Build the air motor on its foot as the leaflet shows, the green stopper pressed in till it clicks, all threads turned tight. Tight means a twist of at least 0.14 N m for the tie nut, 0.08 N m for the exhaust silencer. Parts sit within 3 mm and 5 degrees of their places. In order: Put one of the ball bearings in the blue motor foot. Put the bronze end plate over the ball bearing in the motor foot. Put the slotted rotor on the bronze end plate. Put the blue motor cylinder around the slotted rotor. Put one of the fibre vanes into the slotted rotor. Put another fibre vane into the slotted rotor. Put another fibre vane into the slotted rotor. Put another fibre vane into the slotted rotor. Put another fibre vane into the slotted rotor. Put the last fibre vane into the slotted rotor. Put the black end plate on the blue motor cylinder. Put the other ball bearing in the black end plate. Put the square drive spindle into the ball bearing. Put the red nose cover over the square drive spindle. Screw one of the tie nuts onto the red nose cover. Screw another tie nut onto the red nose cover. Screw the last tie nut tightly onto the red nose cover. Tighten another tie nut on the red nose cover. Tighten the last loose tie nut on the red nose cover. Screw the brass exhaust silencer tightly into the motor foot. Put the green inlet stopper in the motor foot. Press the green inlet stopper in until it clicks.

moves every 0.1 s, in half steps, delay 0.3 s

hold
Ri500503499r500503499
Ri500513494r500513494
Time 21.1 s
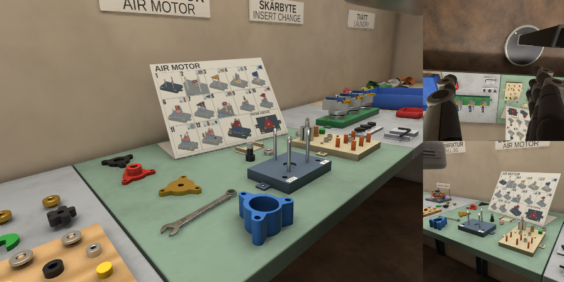C517 R672460391500600500422500438152t500408676i530590678m500590678r470590678e593350348

Ri500520490r500520490
Ri500527483r500527483
Ri500521485r500521485
Ri500513490r500513490
Ri500507494r500507494
hold
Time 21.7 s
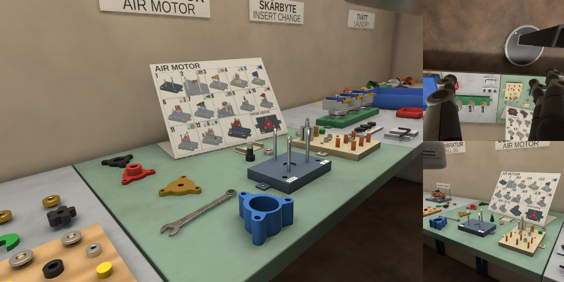C517 R672459391500600500422500438152t500407676i530615665m500590678r470615665e593350348

Rt500501500i500501499m500499500r500501499
R487510508500494500500m500498501
R467528522500486500500t500512505i500496503m500481506r500496503
R455540531500480500500t500504500i500499500m500497500r500499500
R452542534500476500500t500504499i500501499m500500498r500501499
R450542533500474500500t500506497m500498496
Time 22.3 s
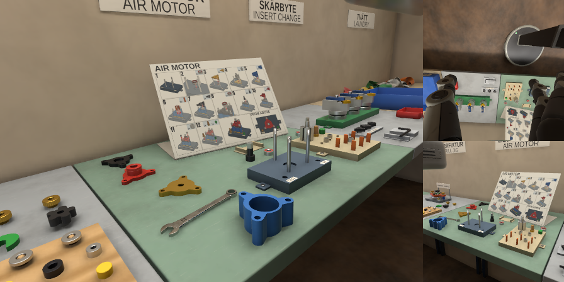C517 R671460392500600500423500436152t500408676i530625657m500589678r470625657e593350348

R451542531500474500500t500507500m500497500
R453542532500472500500t500513503i500496504m500478504r500496504
R453542532500470500500t500501499i500500501m500498499r500500501
R452542534502468501500t500506499m500495498
R450542533502468501500t500505498m500498497
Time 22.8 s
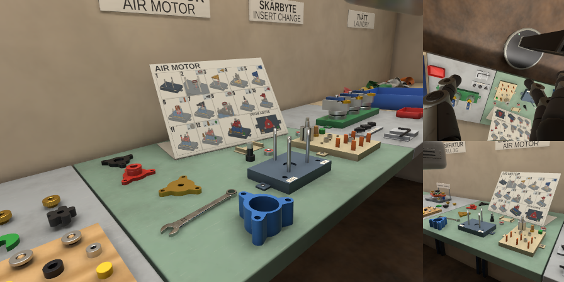C517 R658472401500600500439500420137t500419677i530625657m500579679r470625657e591350351

R451542531500468500500t500508499i500501499m500492499r500501499
R453542532500466500500t500509499m500491499
R452540534502466501500t500509500m500490500
R451540531502464501500t500507500m500495500
R451542531500464500500t500507500m500495500e504512525
